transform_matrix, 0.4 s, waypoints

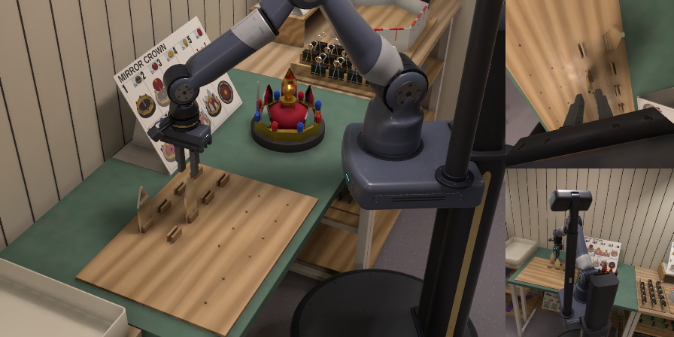R 559 114 161, -1 -1 -100, 87 -49 0, 24. Base. Camera 455 1448 1119, -3 -81 -59, -100 4 -1
matrix: 0.489 0.872 -0.008 0.559 0.872 -0.489 -0.010 0.114 -0.013 -0.002 -1.000 0.161; gripper: 0.024
base: 0.000 0.000 0.000

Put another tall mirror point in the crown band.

matrix: 0.481 0.876 -0.009 0.560 0.876 -0.481 -0.011 0.114 -0.014 -0.003 -1.000 0.109
